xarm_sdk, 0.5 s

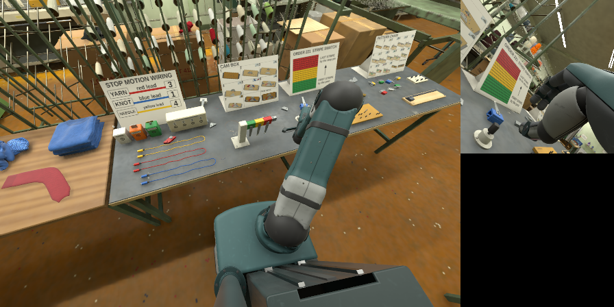R 616 -365 139, 59 -45 -67, 58 -33 74, 32, tips 15 23 124, 21 70 125, 4 70 125. Base. Camera 11 162 758, 55 -9 -83, -16 -99 0
arm.set_servo_cartesian([615.9, -365.3, 138.6, 132.0, 3.9, 55.9])
arm.set_gripper_position(283)
arm.move_thumb(14.9, 23.3, 124.3)
arm.move_index(20.6, 70.4, 125.0)
arm.move_middle(3.8, 70.1, 124.9)
base.move(0.0, 0.0, 0.0)

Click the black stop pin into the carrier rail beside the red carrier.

arm.set_servo_cartesian([629.7, -375.3, 130.0, 138.0, 7.2, 57.0])
arm.set_gripper_position(285)
arm.move_thumb(15.3, 22.9, 124.3)
arm.move_index(20.6, 70.9, 125.1)
arm.move_middle(3.8, 70.1, 124.8)
base.move(0.1, 0.0, 0.0)
